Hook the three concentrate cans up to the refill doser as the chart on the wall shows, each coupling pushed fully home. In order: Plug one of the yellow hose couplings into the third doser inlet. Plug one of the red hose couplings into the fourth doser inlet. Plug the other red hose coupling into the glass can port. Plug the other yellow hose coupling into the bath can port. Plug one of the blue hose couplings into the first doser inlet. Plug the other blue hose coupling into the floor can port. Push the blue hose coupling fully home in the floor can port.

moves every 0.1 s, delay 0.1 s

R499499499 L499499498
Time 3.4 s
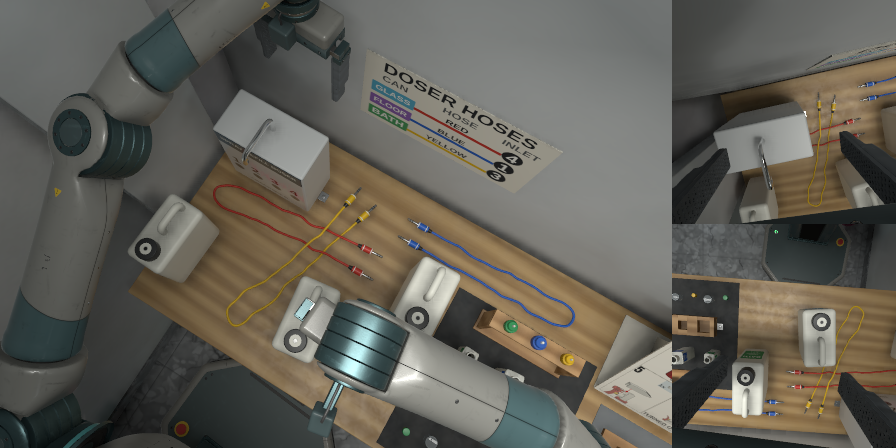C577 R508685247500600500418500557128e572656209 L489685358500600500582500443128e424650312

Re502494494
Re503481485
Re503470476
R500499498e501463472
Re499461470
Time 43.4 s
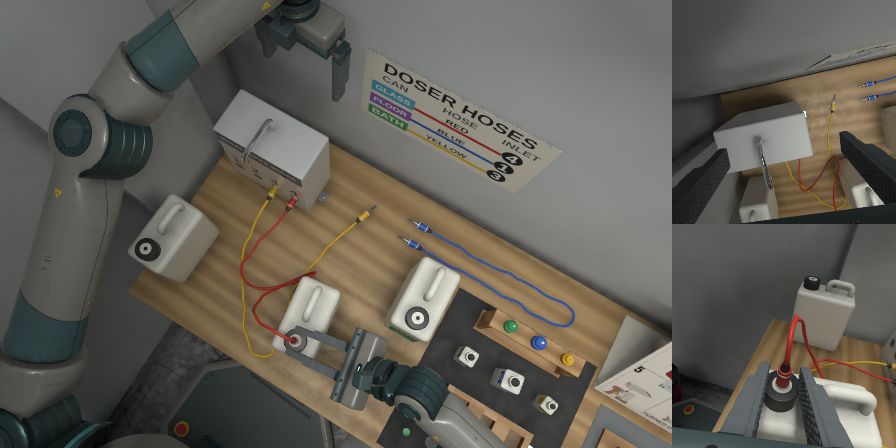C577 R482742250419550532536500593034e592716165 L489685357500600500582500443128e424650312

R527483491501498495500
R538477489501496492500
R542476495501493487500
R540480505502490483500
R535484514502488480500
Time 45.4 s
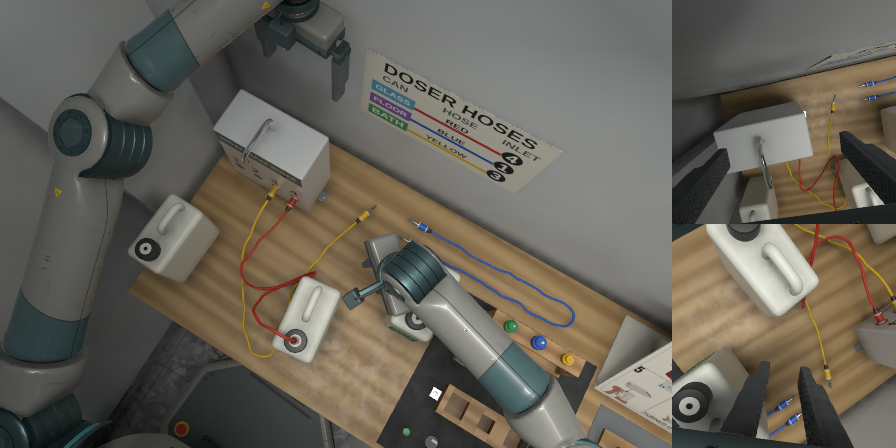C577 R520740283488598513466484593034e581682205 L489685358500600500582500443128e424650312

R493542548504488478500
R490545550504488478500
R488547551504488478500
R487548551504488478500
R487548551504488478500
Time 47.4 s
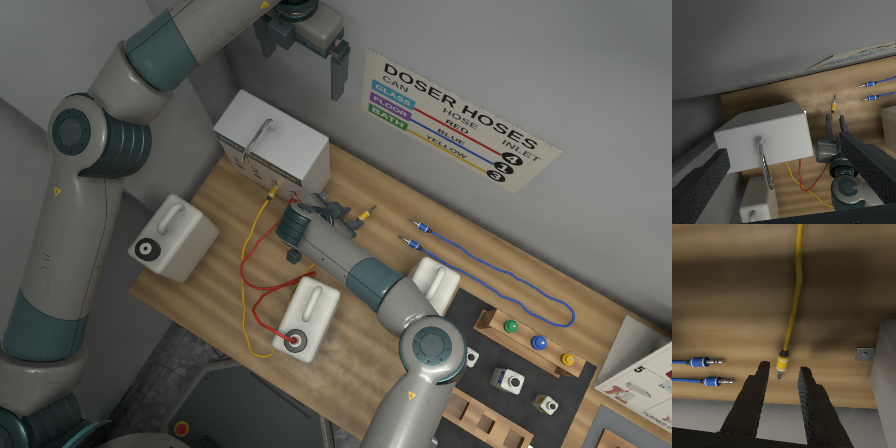C577 R513784321542587528433509574034e540698243 L488685358500600500582500443128e424650312

hold
hold
hold
hold
R503505501
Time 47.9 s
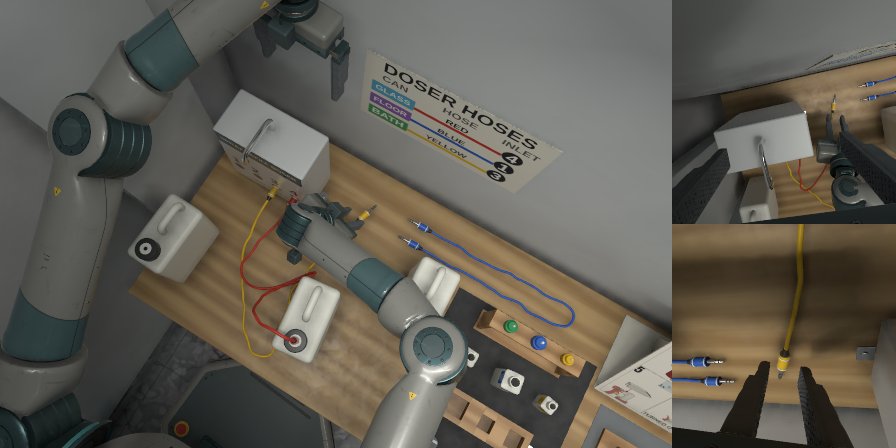C577 R513784321542587528433509574034e540698243 L488685358500600500582500443128e424650312

R507512503500501499500
R511522505
R514529507501502499500
R514528507
R512523506
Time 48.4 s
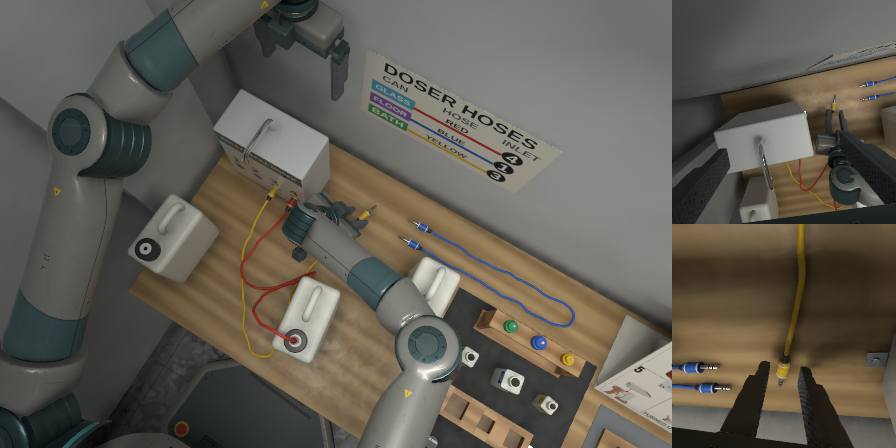C577 R516791323543586527434509575034e539702243 L488685358500600500582500443128e424650312

R507513503
R504506501500500500500
R501501500
hold
hold
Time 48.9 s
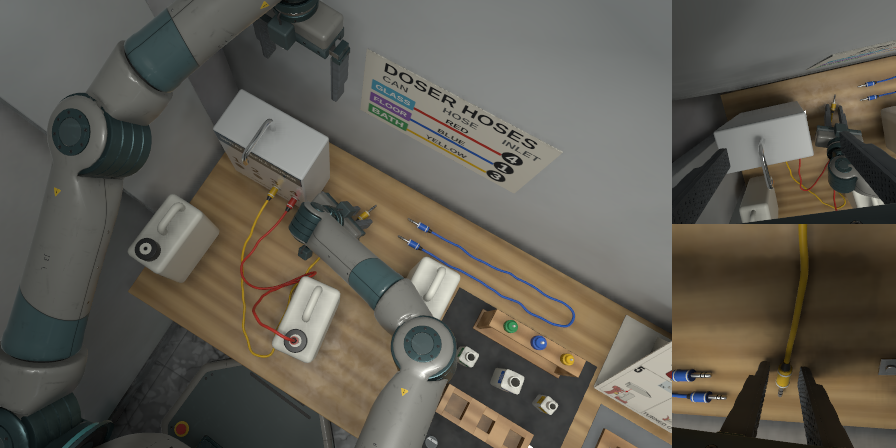C577 R519796324543586527435509575033e538706243 L488685358500600500582500443128e424650312

hold
R500500499500500500467
hold
hold
hold
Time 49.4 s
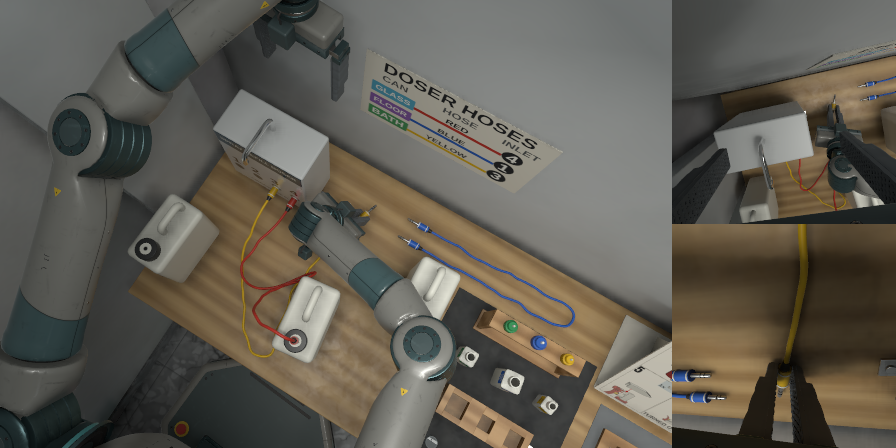C577 R519796325543586527435509575015e538706243 L488685358500600500582500443128e424650312

hold
hold
R500492498500500501500
R499483497500501502500
R498465496501503504500
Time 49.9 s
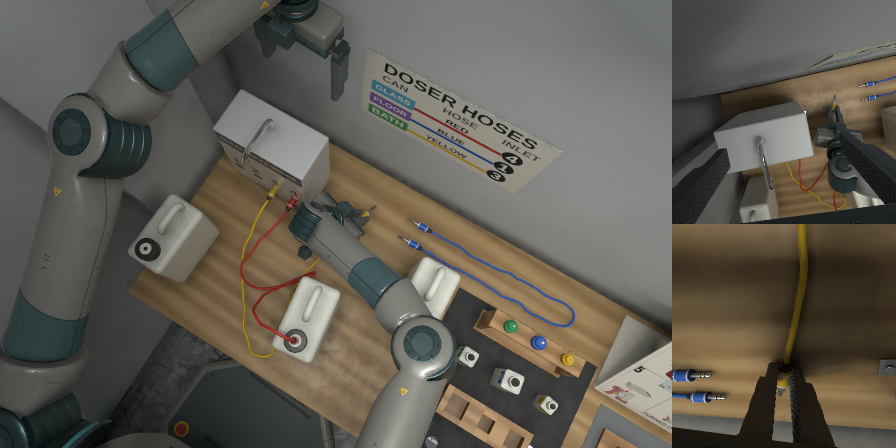C577 R519795324543586527435509575014e538706243 L488685358500600500582500443128e424650312

R497451492501505507500
R500444482501508511500
R503445471500510515500
R507451462500513518500
R508457456500514521500
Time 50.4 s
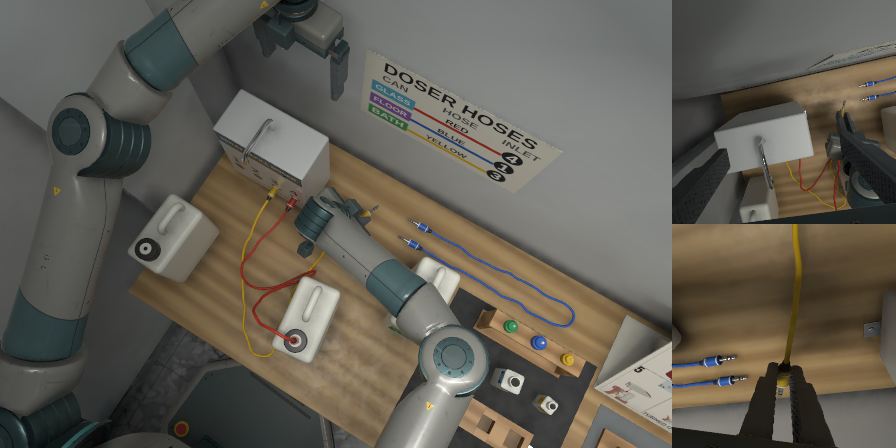C577 R518777319534591525441500581014e547696240 L488685358500600500582500443128e424650312

R509461454500515521500
R509463453500515522500
R509463453500515522500
R509463453501515522500
R509464452501514522500
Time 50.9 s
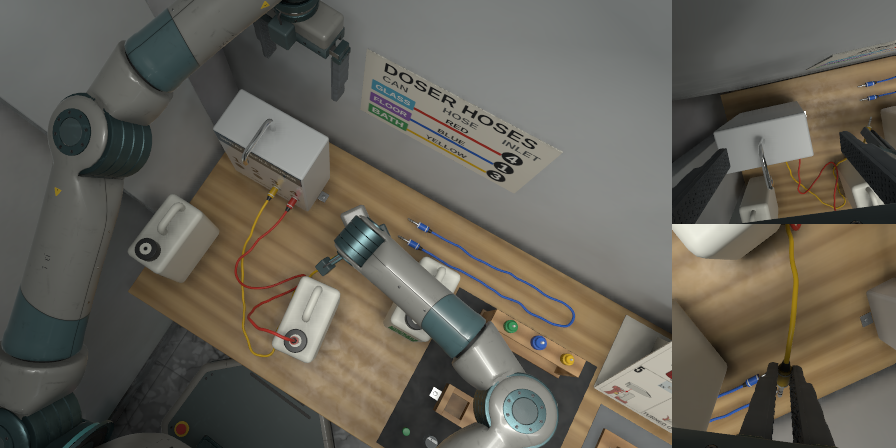C577 R522762301511597521461484591014e567690223 L488685358500600500582500443128e424650312

R509465451500514521500
R510466449500514522500
R510467448500515522500
R511469446500515522500
R511471444500515522500
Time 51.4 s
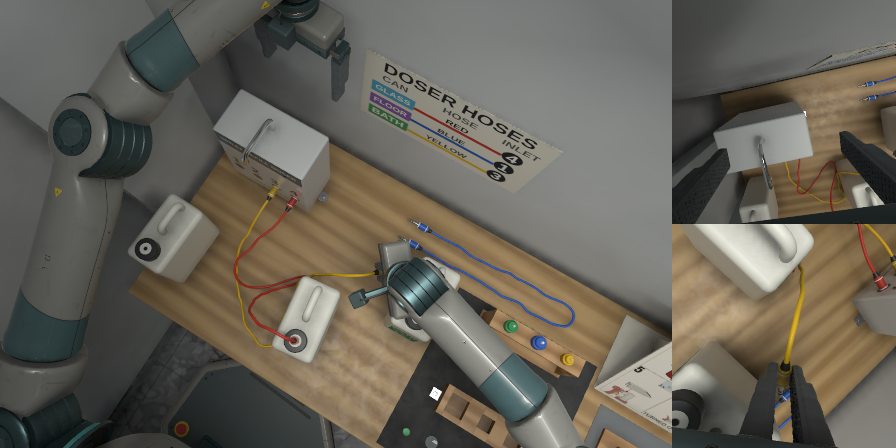C577 R526748282487596523486475596014e584689201 L489685358500600500582500443128e424650312

R511472443500514522500
R511474441500514522500
R512475440501514522500
R513476438501514522500e514507409
R514478436500514522500e508505406
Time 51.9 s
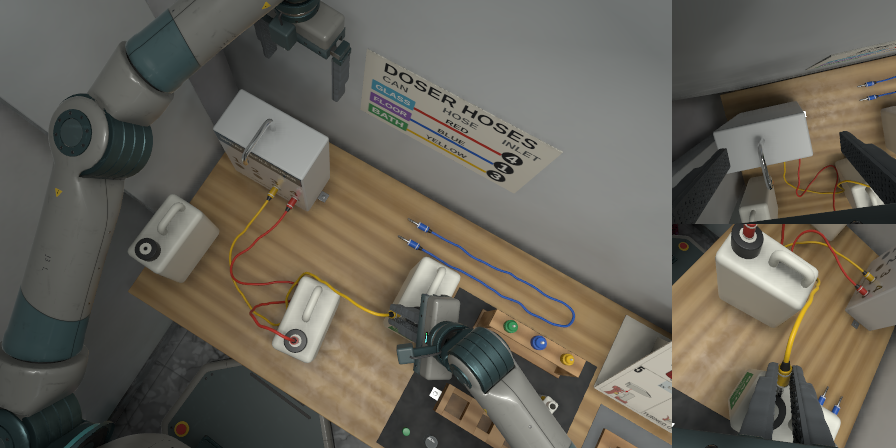C577 R531737260465589530513473596015e595692170 L489685358500600500582500443128e424650312

R515479434500515522500e501502402
R515481433500515522500
R515481432501514522500
R515481432501514522500
R516481432501514522500
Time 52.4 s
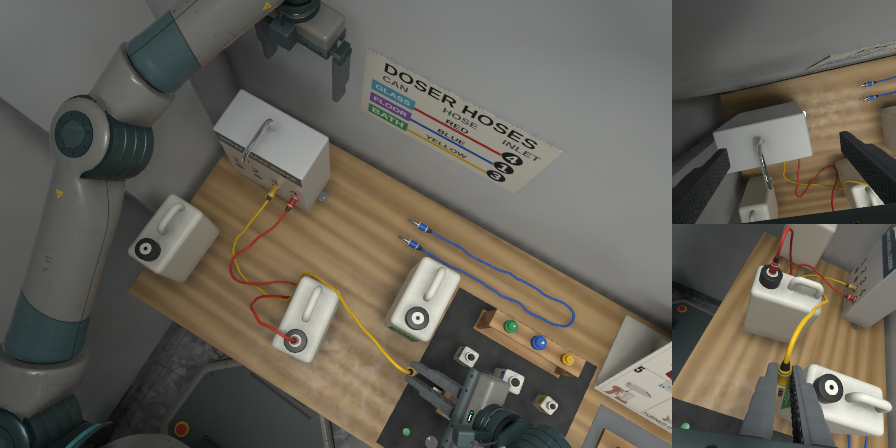C577 R537730234447575539539480590015e595693130 L489685357500600500582500443128e424650312

R516481432501514522500
R517483434501514521500
R515492442501514520500
R512504453501512518500
R507514470500509514500
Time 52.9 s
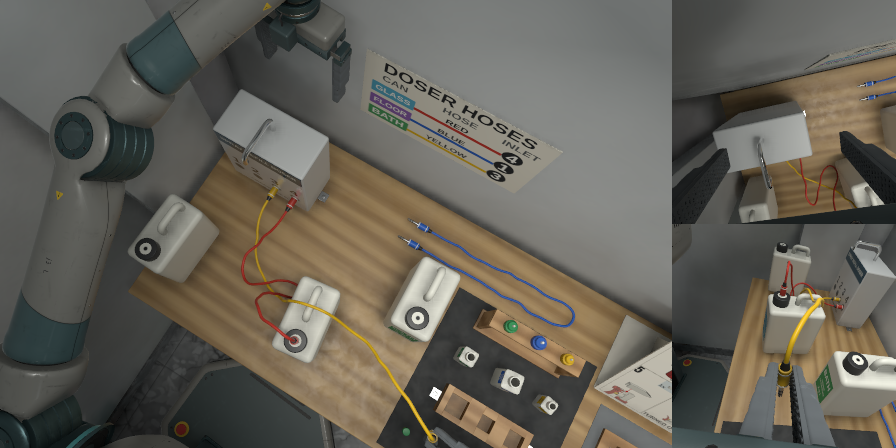C577 R544724208437558552560493580015e580687091 L489684357500600500582500443128e424650312

R503518485500506509500
R501514494500503505500
R500508498500502502500
hold
R498500499
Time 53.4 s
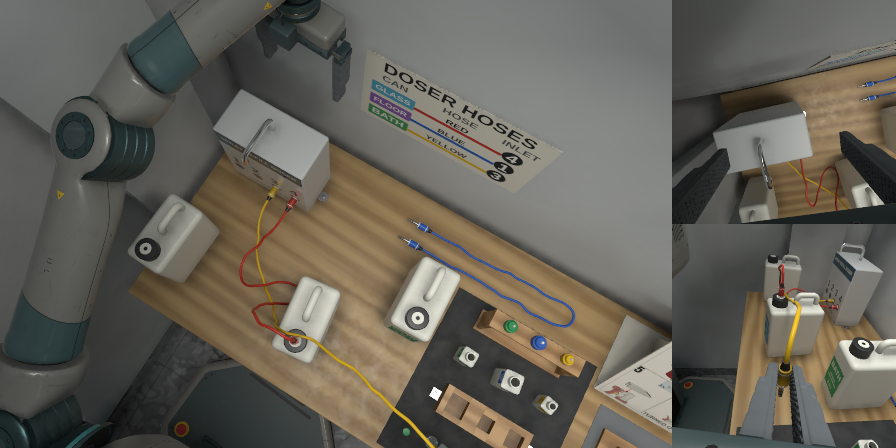C577 R546730202435550557566500576015e573683082 L489685358500600500582500443128e425650312

hold
hold
hold
hold
R498499500
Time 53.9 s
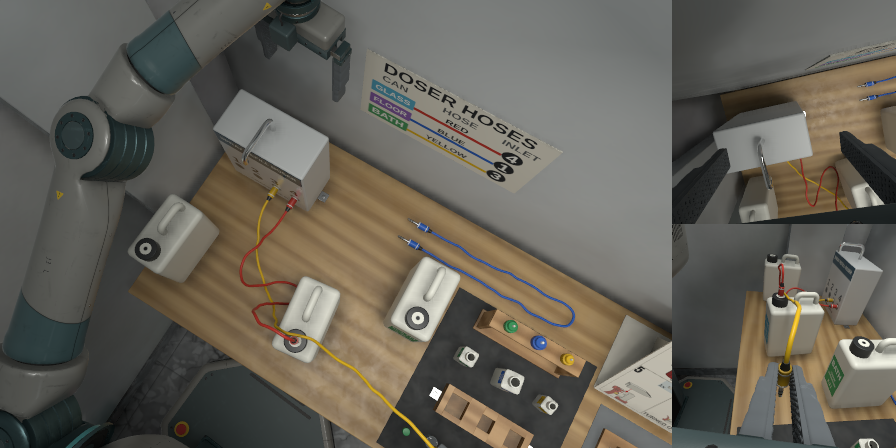C577 R546730202435551557566500575015e573683081 L489685357500600500582500443128e424650312

R497499501
hold
hold
hold
R498498507
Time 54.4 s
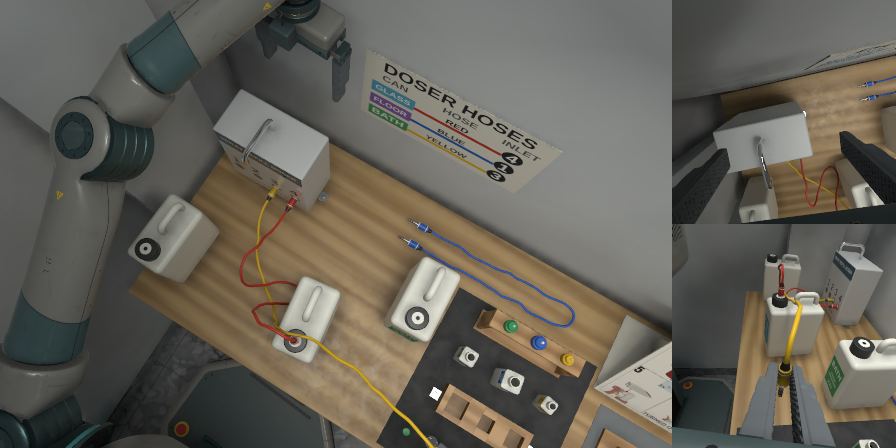C577 R545730203435551557566500575015e573683082 L489685357500600500582500443128e424650312

R497497515
R496496530
R496496544
R495495556
R495494563
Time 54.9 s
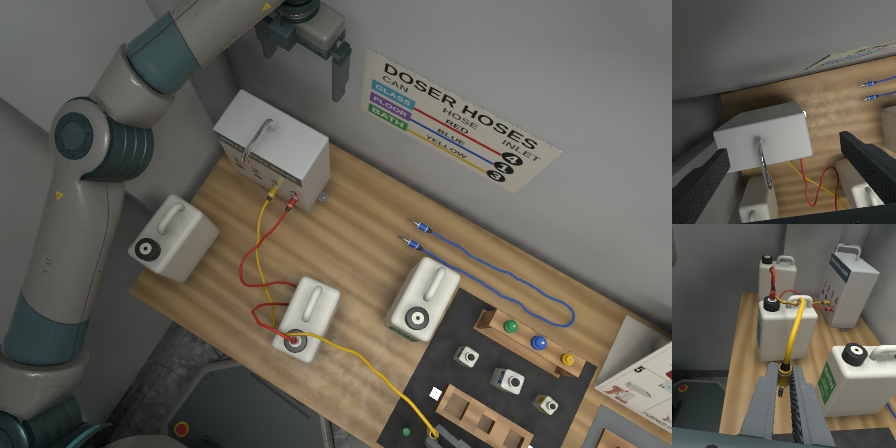C577 R545729213435551556565500576015e578686088 L489685357500600500582500443128e424650312

R494493567e533519565
R494493567
R494495567
R494497565
R494502561
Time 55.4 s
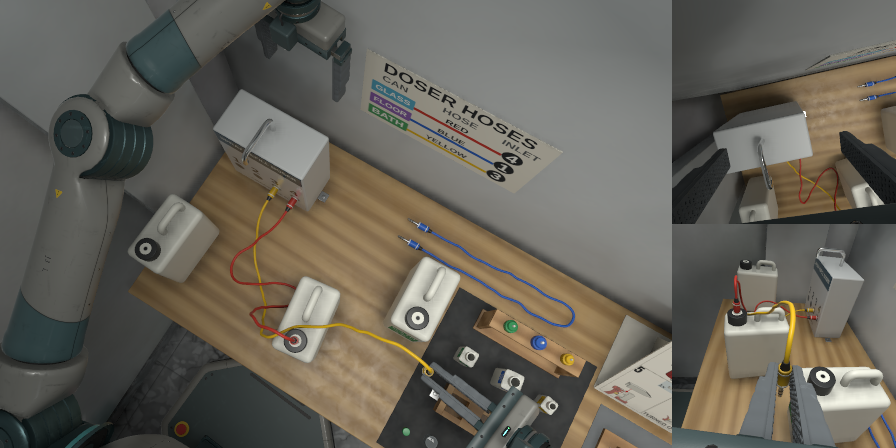C577 R543728239434551556565500576015e591694113 L489685357500600500582500443128e424650312

R495505555
R496506544
R497504532
R497502519
hold
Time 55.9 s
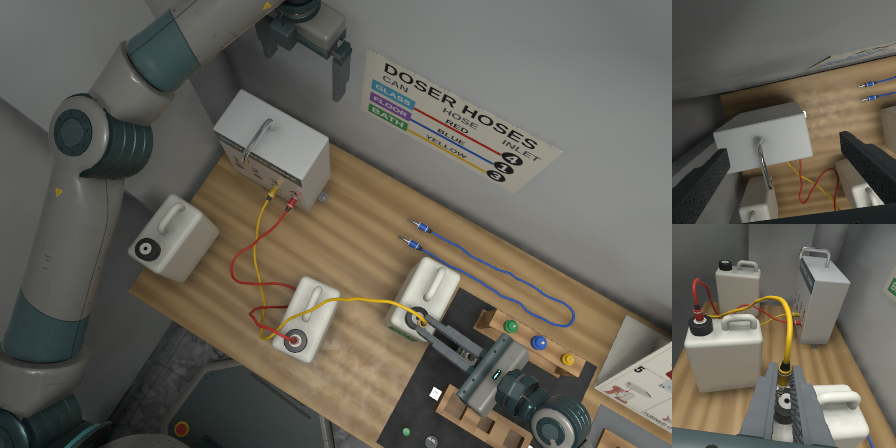C577 R542730258435551556565500576014e595699134 L489685358500600500582500443128e424650312

hold
hold
hold
R501504501
R502509503500500501500
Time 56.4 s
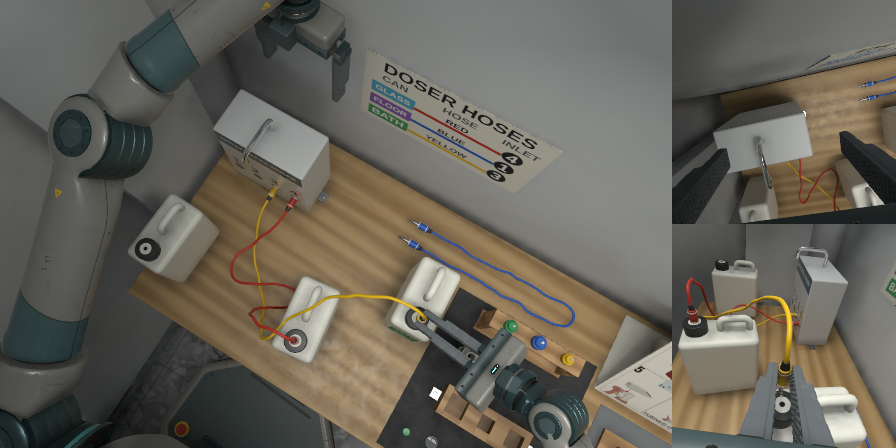C577 R542730260435551557566500575014e595699137 L489685357500600500582500443128e424650312

R502513503e500505506
R501516502
R500517501
R499517500
R499517500
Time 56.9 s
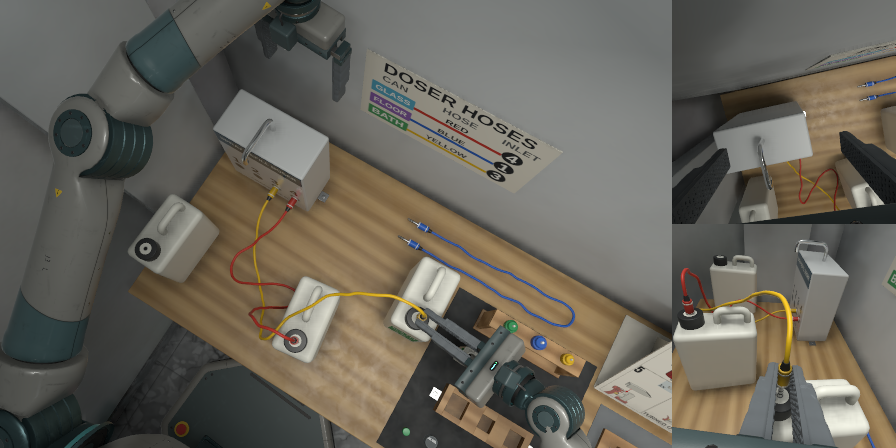C577 R543736261434550557566501575015e595701137 L489685357500600500582500443128e424650312

R499517500
R499518500
R499520500
R499521500
R499523500
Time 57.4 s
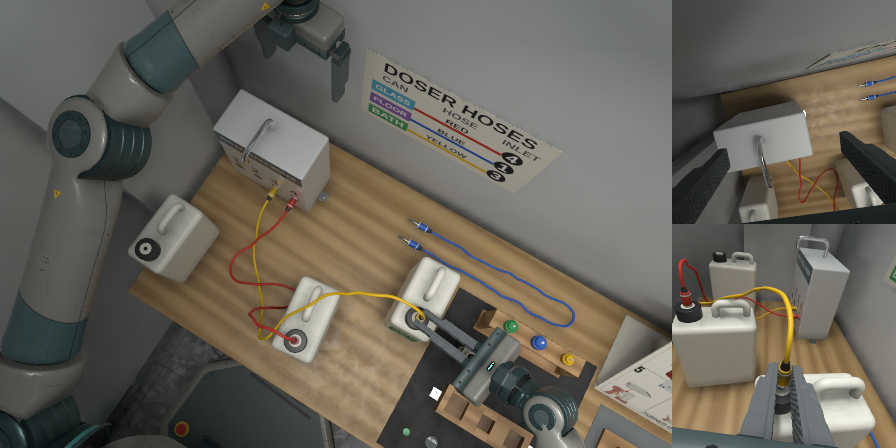C577 R543741261434549557566500575015e595704137 L489684357500600500582500443128e424650312

R499517500
R499512500
R499505500
R499498499
R499496499
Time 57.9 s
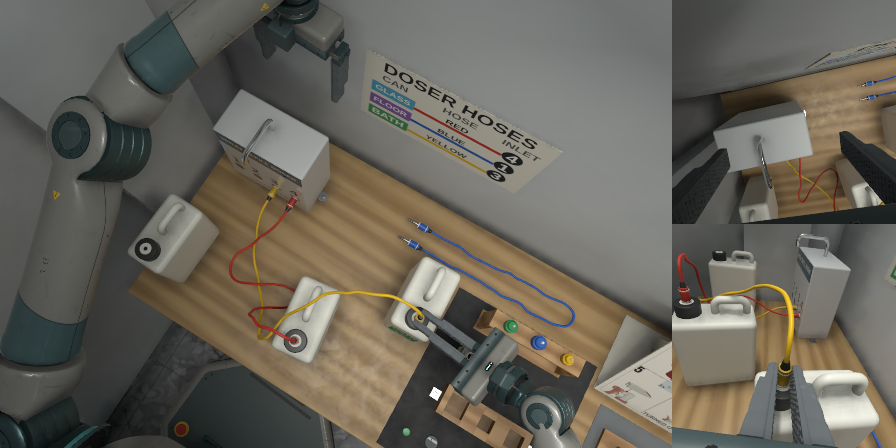C577 R543743261434548558566500575015e595706137 L488685357500600500582500443128e424650312

hold
hold
hold
hold
hold
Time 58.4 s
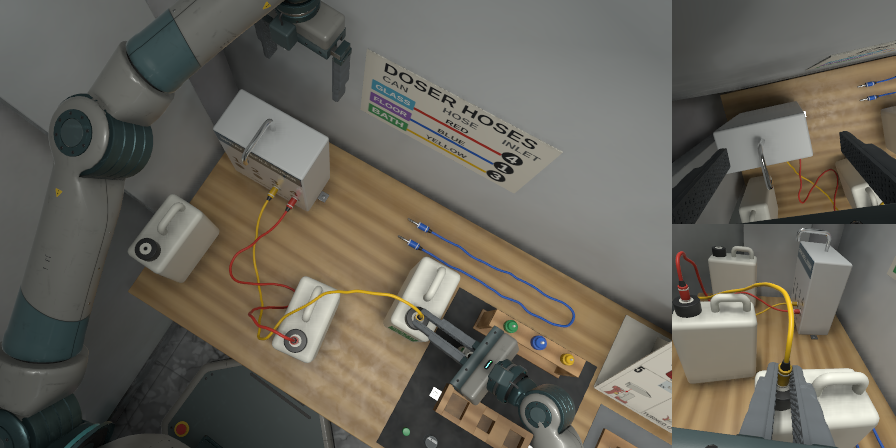C577 R543743261435550557566501575014e595705138 L489685358500600500582500443128e424650312

R499496499500500500519
hold
hold
hold
hold
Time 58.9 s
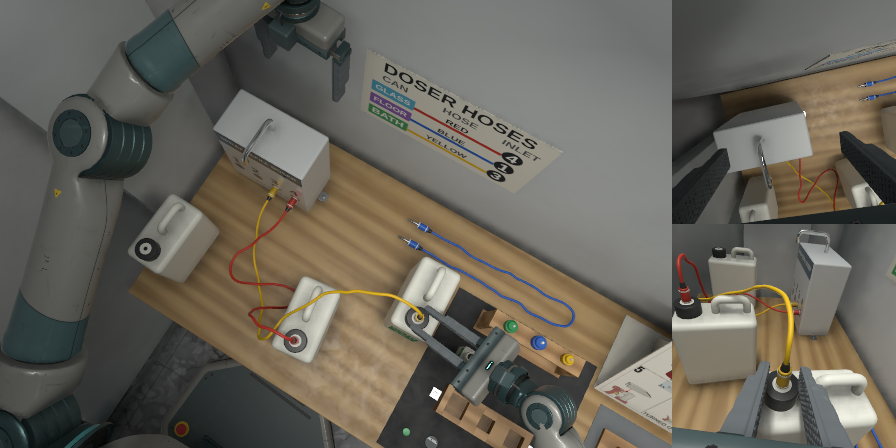C577 R543742260435550557566501575033e595704137 L489684357500600500582500443128e424650312

hold
hold
hold
R503496497
R509494494501502500500
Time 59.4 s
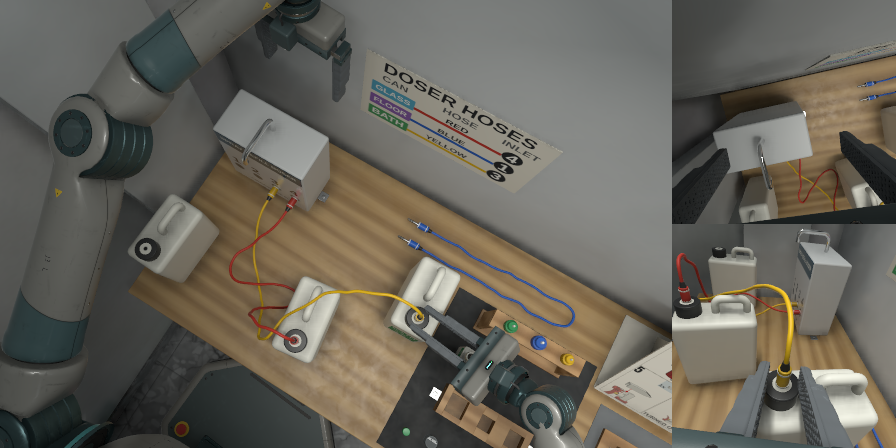C577 R543742261435550557566501575033e595704137 L489685357500600500582500443128e424650312

R520492493502507501500
R527493494503512502500
R531497499505518503500
R530501505506521504500
R527505508507523504500
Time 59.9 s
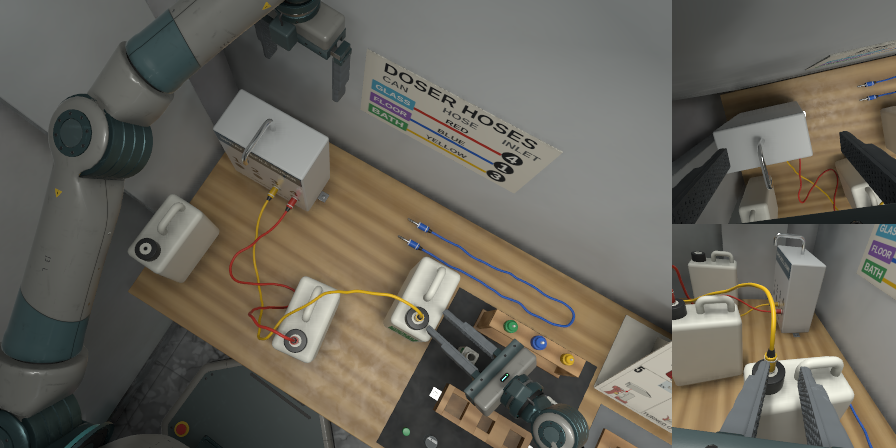C577 R552740259442546567576500566033e594703130 L489685357500600500582500443128e424650312

R525505510508523504500
R522504508509523505500
R521502507510523506500
R519498506511522507500
R519494506512521508500
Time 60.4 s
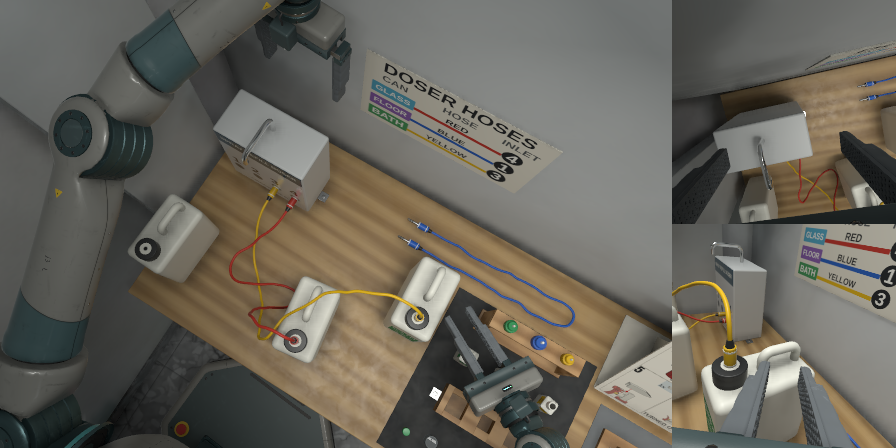C577 R562742263464534587592500539033e592704121 L489685357500600500582500443128e424650312

R518488507513520510500
R518485508512520511500
R520482510512520513500
R522480512511519513500
R523482515510518514500
